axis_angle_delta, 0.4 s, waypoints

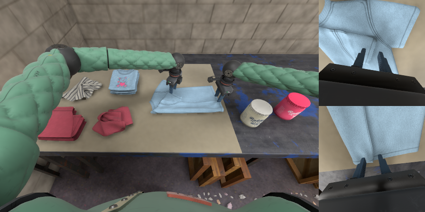R 705 -362 876, -1 0 -100, 100 8 0, 35. L 775 -91 876, 0 1 -100, 85 -53 -1, 36. Base. Head 0 52. Camera 141 -5 1518, 61 0 -79, 0 -100 0

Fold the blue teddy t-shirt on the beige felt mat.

right position: -0.3 -0.7 -3.1; rotation: -0.21 -0.21 -0.95 2.1
left position: -0.1 -0.1 -3.1; rotation: -0.13 0.02 -0.99 3.5
base: 0.0 0.0 0.0
